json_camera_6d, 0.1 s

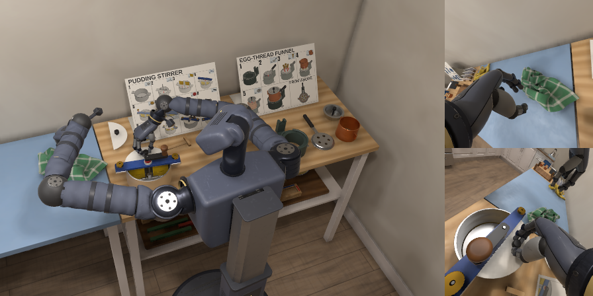R -319 13 1912, -1 79 61, -88 28 -38, 14, tips 15 32 125, 24 62 126, 6 61 125, -10 43 56, -22 42 51. L -583 -5 1783, -6 69 72, 83 43 -35, 35, tips 15 -22 124, 24 -72 125, 6 -72 125, -10 -40 66, -21 -40 59. Base. Camera 1520, 6 -69 -72
{"right": {"position": [-0.319, 0.013, 1.912], "rotation": [0.469, 0.546, -0.694, -0.883, 0.278, -0.378], "gripper": 0.014, "thumb": [0.015, 0.032, 0.125], "index": [0.024, 0.062, 0.126], "middle": [0.006, 0.061, 0.125], "ring": [-0.010, 0.043, 0.056], "little": [-0.022, 0.042, 0.051]}, "left": {"position": [-0.583, -0.005, 1.783], "rotation": [0.548, -0.583, 0.600, 0.835, 0.428, -0.346], "gripper": 0.035, "thumb": [0.015, -0.022, 0.124], "index": [0.024, -0.072, 0.125], "middle": [0.006, -0.072, 0.125], "ring": [-0.010, -0.040, 0.066], "little": [-0.021, -0.040, 0.059]}, "base": [0.000, 0.000, 0.000]}

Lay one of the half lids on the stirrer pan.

{"right": {"position": [-0.319, 0.014, 1.912], "rotation": [0.470, 0.546, -0.694, -0.883, 0.280, -0.378], "gripper": 0.018, "thumb": [0.016, 0.029, 0.125], "index": [0.024, 0.065, 0.126], "middle": [0.006, 0.063, 0.126], "ring": [-0.010, 0.042, 0.057], "little": [-0.022, 0.042, 0.051]}, "left": {"position": [-0.583, -0.004, 1.784], "rotation": [0.548, -0.583, 0.600, 0.835, 0.428, -0.346], "gripper": 0.035, "thumb": [0.015, -0.022, 0.124], "index": [0.024, -0.072, 0.125], "middle": [0.006, -0.072, 0.125], "ring": [-0.010, -0.040, 0.066], "little": [-0.021, -0.040, 0.059]}, "base": [0.000, 0.000, 0.000]}
